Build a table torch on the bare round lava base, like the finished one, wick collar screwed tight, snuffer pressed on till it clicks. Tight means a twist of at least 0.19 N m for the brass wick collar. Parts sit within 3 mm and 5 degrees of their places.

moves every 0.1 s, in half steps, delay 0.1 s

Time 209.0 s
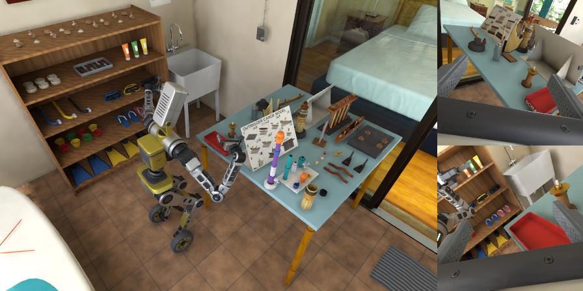C543 R512777575470507595592529527110e498836506 L432754672600507503503495400110e362818689

hold
R503506490500504500500
R508514475502512500497
R514524457504520498500
R520534438506530497495
R525542425508534497500
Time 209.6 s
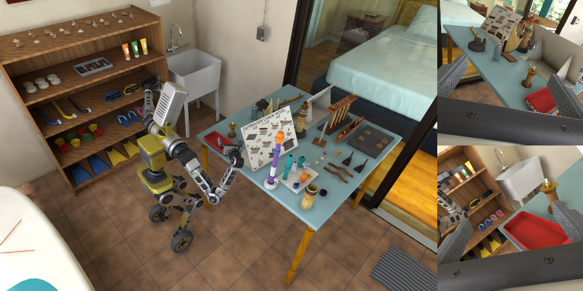C543 R515782566484504599595527514110e490843505 L432754672600507503503495400110e362818689

R527544419506536497500
R527544419506536495500
R527544419506536495495
R529544419506536495500
R531542419504536496500
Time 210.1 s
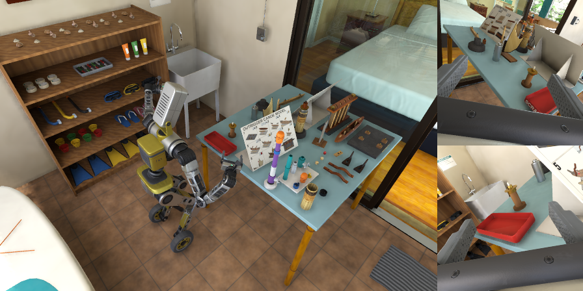C543 R522794544518498598596524483100e473853508 L432754672600507503503495400110e362818689

R535540421504538496500
R539538422503538494496
R545536426501536494500
R550534427500536496500e493506513
R556534429500538496500e499506514
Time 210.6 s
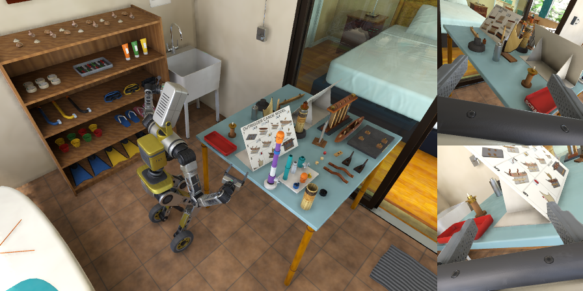C543 R533804523551494586585520451096e466856511 L432754671600507503503495400110e362818689

R560532432498538496500e503504512
R566528436498538498500
R571524437496538498497
R575522441496538498500
R581520444496538500500
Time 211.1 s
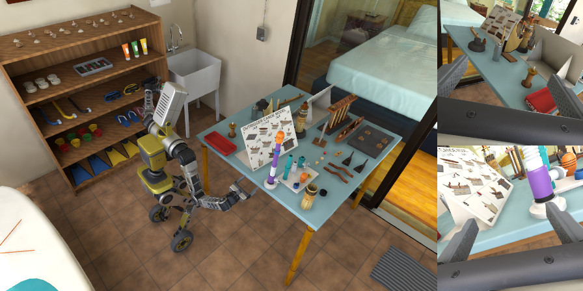C543 R552811505577494563563516424093e469856513 L432754671600507503503495400110e362818689

R585518446496538500500e531496509
R586516448494538501500e535494513
R588512450492538503500e537490507
R588504452493538507500e540484500
R588492454493538511500e546478494
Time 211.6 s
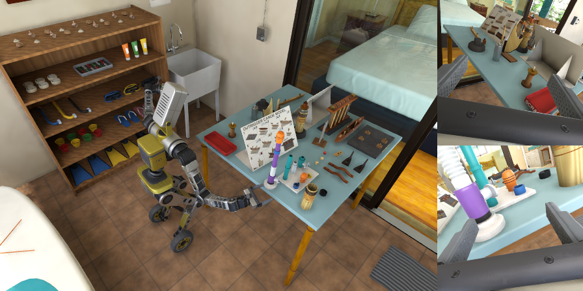C543 R575816491594500534533512407093e478853514 L432754671600507503503494400110e362818689

R587482458491536513500e551470487
R583470462491532517500e560460478
R580456469492530521500e568448474
R576442475492528525500e574432469
R571430482495524529500
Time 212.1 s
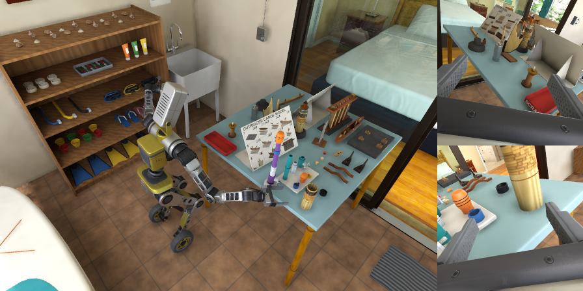C543 R597807481598518505504507400093e495841509 L432754672600507503503494400110e362818689

R561420486495520531500
R554414493495518533500e554374431
R542424496497516528500e534376431
R526446496500512520500
R520460498501506516500
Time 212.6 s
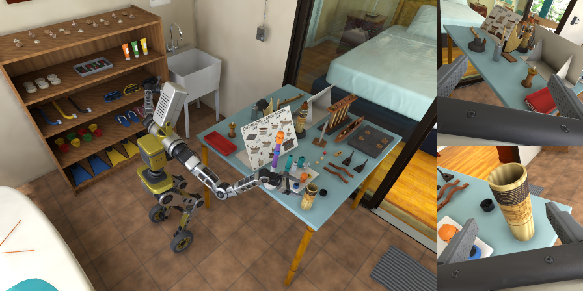C543 R610788479590542489487502401093e507812495 L432754672600507503503495400110e362818689

R518462500501504514500
R516462501499506512500
R516468501499506512500
R514472497501506512500e520444516
R512474495501504510500e527452528
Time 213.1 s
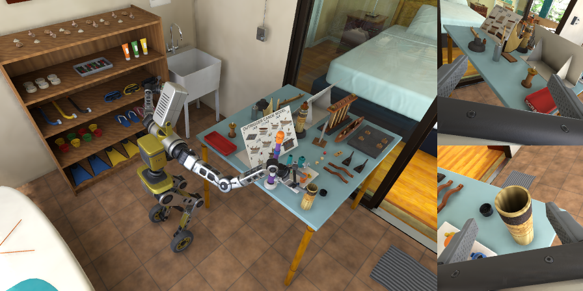C543 R615779479583554485482500402093e512794495 L432754672600507503503495400110e362818689

R508476497501502506500e520468526
R504486502
hold
hold
hold
R510512495500500500496
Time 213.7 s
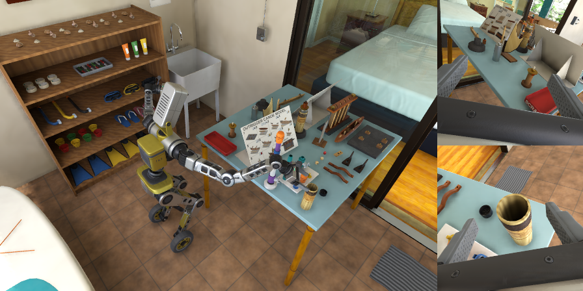C543 R616776478581556484481500402093e515789498 L432754672600507503503494400110e362817689

R521528492500500500493e502494498
R533546491
R539554486
R541556492
R539550492e512480525 Le500502500
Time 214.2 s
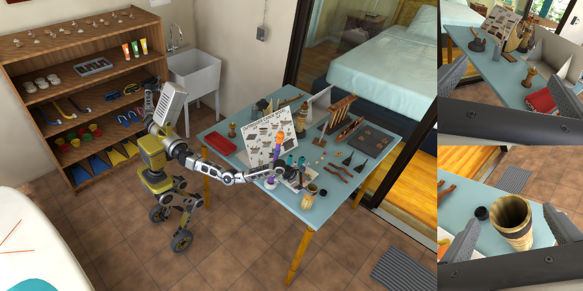C543 R623787476581556484481500402086e517788502 L432754671600507503503495400110e362818689

R532540493e510474523
R522528494e508472519
R512516499e505484514
R502504500500502500500
R500500500
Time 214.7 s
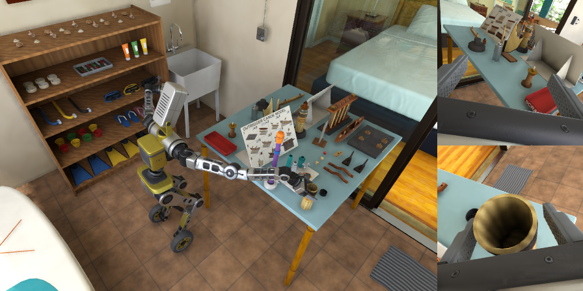C543 R630795475581556484481500402086e519783506 L432754672600507503503494400110e362818689

R500500498500500500460
R500498500500500500460
R500500498500500500460
R500500500500500500490
R500500500500500500490
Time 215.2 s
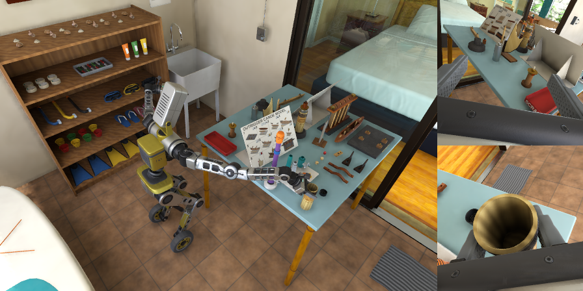C543 R629795475581556484481500402056e519783506 L432754672600507503503495400110e362818689

R500500500500500500490
hold
hold
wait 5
R500496500 L500498500
R500488500e500490498 L500488500e500488500
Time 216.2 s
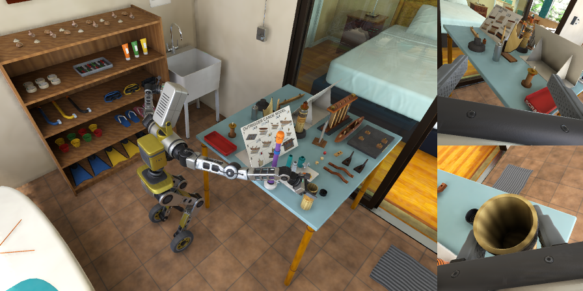C543 R629795475581556484481500402056e519783506 L432753671600507503503495400110e362817689

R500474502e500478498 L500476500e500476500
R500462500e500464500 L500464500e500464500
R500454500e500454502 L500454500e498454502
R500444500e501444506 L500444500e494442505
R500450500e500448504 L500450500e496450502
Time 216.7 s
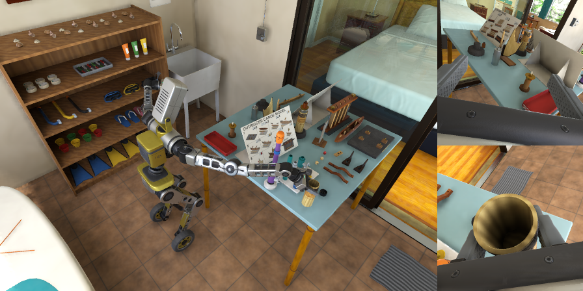C543 R629784475581556484480500402056e519772506 L432742672600507503503494400110e361806690

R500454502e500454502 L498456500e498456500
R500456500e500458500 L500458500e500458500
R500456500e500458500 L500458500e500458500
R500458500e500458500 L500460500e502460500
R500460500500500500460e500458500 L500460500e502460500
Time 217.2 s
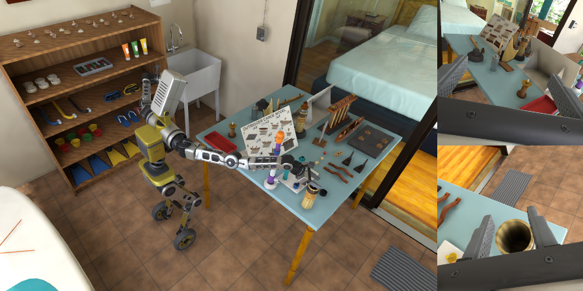C543 R629772475581556484481500402046e519760507 L432731672600507503503494400110e361794690

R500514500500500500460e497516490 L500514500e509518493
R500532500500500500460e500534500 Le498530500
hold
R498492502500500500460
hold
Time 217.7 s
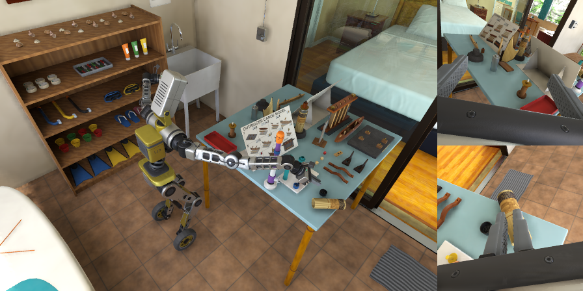C543 R629773475582556484481500402000e519762507 L432732672600507503503495400110e361796690

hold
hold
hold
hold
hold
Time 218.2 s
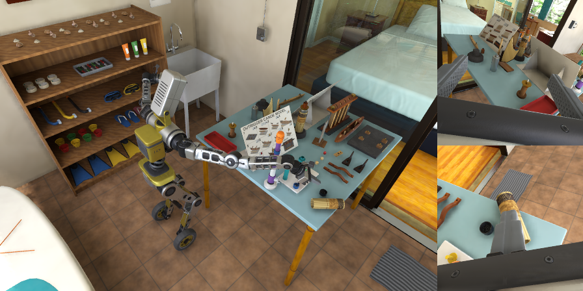C543 R629774475581556484481500402000e519762506 L432732672600507503503495400110e361796690

hold
R480496502503500506523
R456490502503502516540
R426484503504502526530
R404480507507502532528
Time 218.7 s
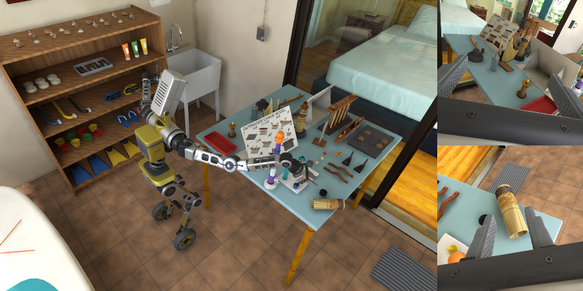C543 R621772475575564484480500402046e516766500 L432732671600507503503495400110e361796690

R390480508507504534500
R388482508509504533512
R388490510508504527500
R391498514504502518500
R399506517e389452404
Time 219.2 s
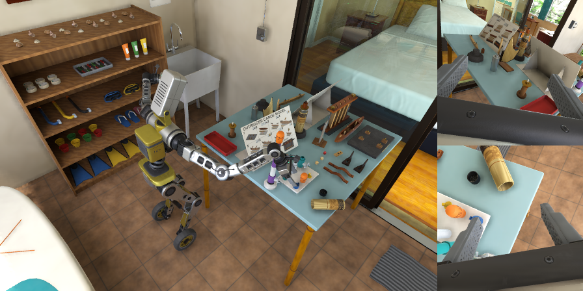C543 R592768478557581486476500403080e502766483 L432733672600507503503494400110e361796690

R410516522500500502500e382440420
R414528524499500494500e380454437
R416540526499498484500e373470447
R426544525498498480500e388488462
R444538521498498482500
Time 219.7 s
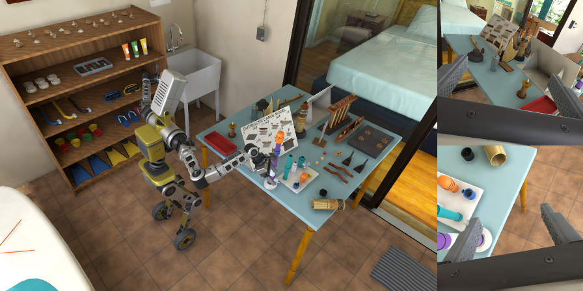C543 R569775484565574483476499403080e470755466 L432732671600507503503495400110e361796690

R469526515499498488500
R486512505
hold
R500500500
hold
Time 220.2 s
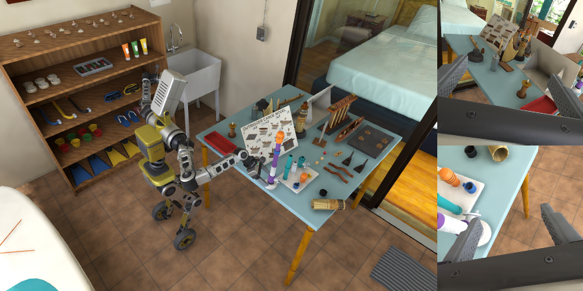C543 R565778486569571484477500403080e464755465 L432732672600507503503495400110e361796690

hold
R500492500e500492500 L500492500e500492500
R500478500e500478500 L500476500e500476500
R500462500e500464500 L500462500e498460500
R500452500e502460500 L500452500e494450503
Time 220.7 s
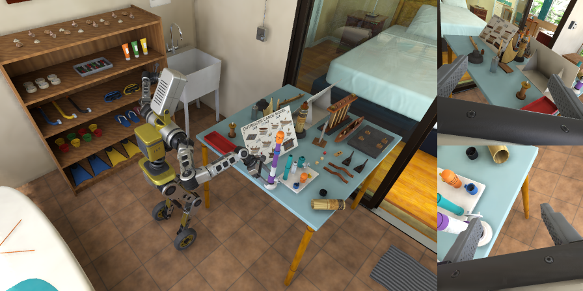C543 R565774486569571484477500403080e464751465 L432728672600507503503495400110e361791690

R500452500e502460500 L500452500e494450503
R500456500e500460500 L500456500e498456500
R500458500e500458500 L500458500e500458500
R500460500e500460500 L500460500e502460500
R500464500e498460500 L500464500e502464500
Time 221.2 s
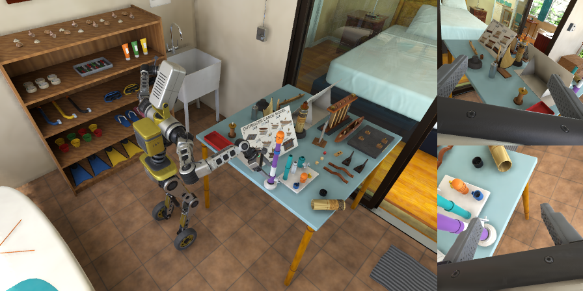C543 R565761486569571484477500403080e464740465 L432715672600507503503494400110e360778690

R500474500e498464498 L500472500e506476497
R500486500e496476498 Le508490495
hold
hold
R500500500
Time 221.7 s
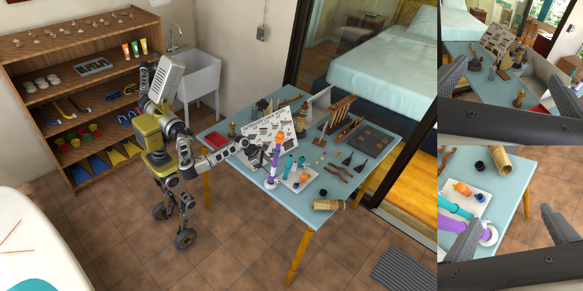C543 R565758486569571484477500403080e464735465 L432712672600507503503494400110e361776690

hold
hold
hold
hold
hold
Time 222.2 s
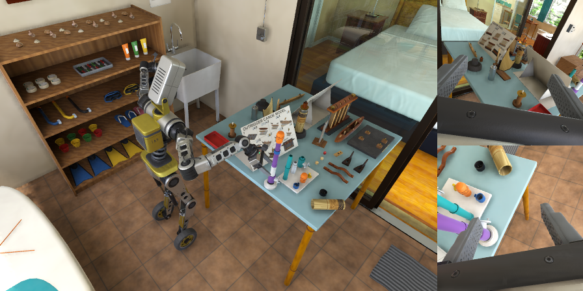C543 R565758486569571484477500403080e464735465 L432712672600507503503494400110e361775690

hold
hold
hold
hold
hold
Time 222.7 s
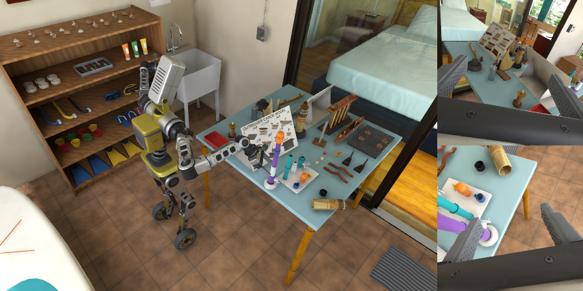C543 R565758486569571484477500403080e464735465 L432712672600507503503495400110e361775690

hold
hold
hold
hold
hold
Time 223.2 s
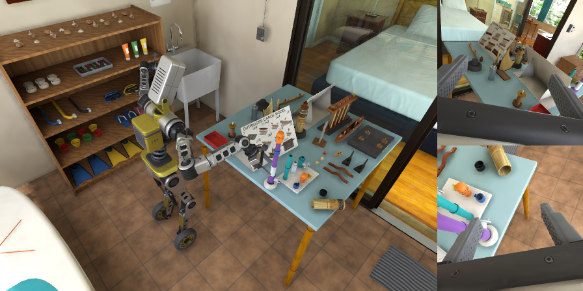C543 R565758486569571484477500403080e464735465 L432712672600507503503495400110e361775690

hold
hold
hold
hold
hold
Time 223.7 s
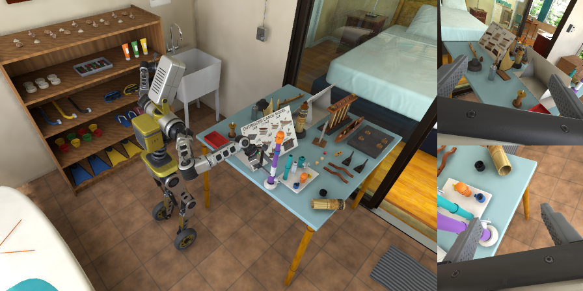C543 R565758486569571484477500403080e464735465 L432712672600507503503495400110e361775690

hold
hold
hold
hold
hold
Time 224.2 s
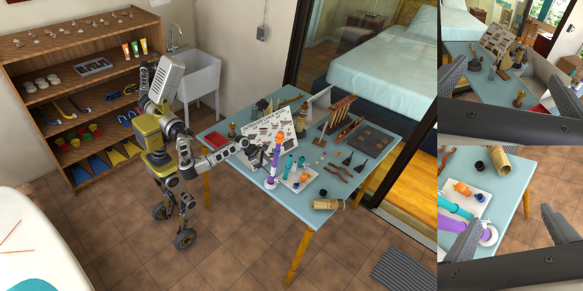C543 R565758486569571484477500403080e464735465 L432712672600507503503495400110e361775690

hold
B499500498
B494500490
B486500479
B477501467
R495498494 L498498496 B470501456
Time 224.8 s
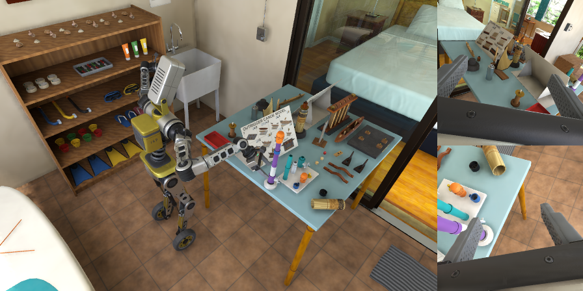C543 R559758477568571481473499404080e453735458 L433712668600507499499494400110e363775689

B464502446
R498500498 B459502437
R498500498 L500498498 B454503431
B451503426
B449504424
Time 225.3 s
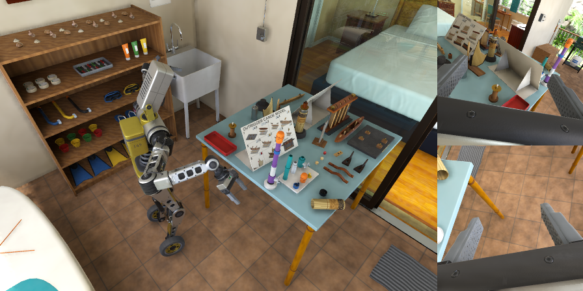C543 R514758433562571466452500412080e405735439 L436712648597507476477495403110e373775684

B449504422
B449504423
B451503426
B454503431
B459503437
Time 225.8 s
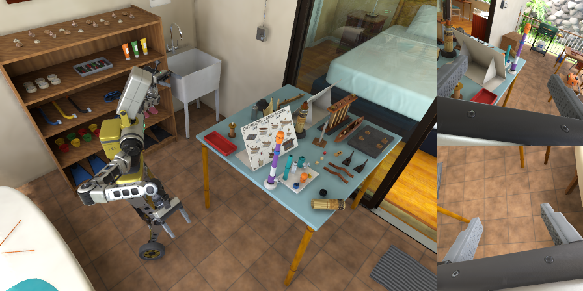C543 R446758394550571450429500429080e344735431 L432712622586507450450495414110e382775675

B464502445
B471501455
B478501466
R504500502 L502502502 B485500477
R506500503 B492500489
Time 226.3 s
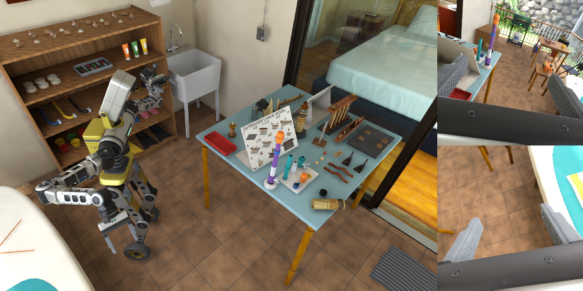C543 R401758381540571442418500443080e310735434 L427712608576507435436495424110e386775670

B502500495
L502500502 B512500491
L504502502 B523499482
B533499473
B542499465
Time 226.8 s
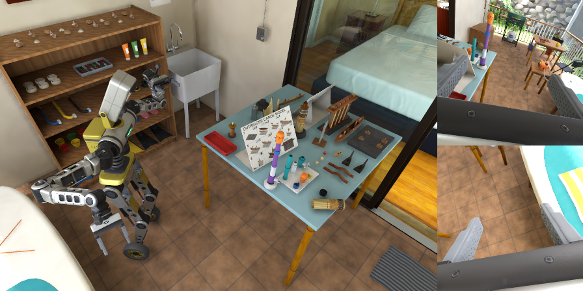C543 R398758379537571440415500447080e312735435 L434712604573507432432495427110e401775666

L504500498 B550498458
R500500498 L504500498 B557497453
B562497449
R500502498 B565497446
B567497445
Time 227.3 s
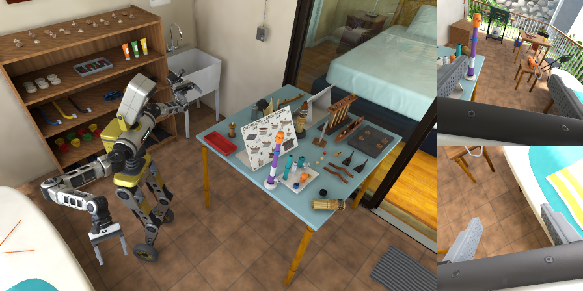C543 R397758366526571434407500462080e323735437 L472712582560507420421495440110e451775649

B567496445
B565496446
B561497449
B555498454
B548498460
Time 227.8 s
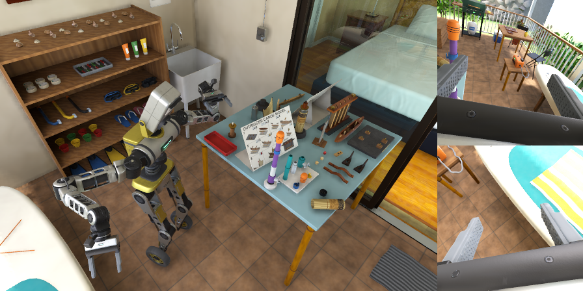C543 R393758353513571431402500482080e334735437 L510712549543507410410494457110e502775619

B541499466
R498500500 B532499474
B521500482
R502498502 L496500504 B510500491
B504500500
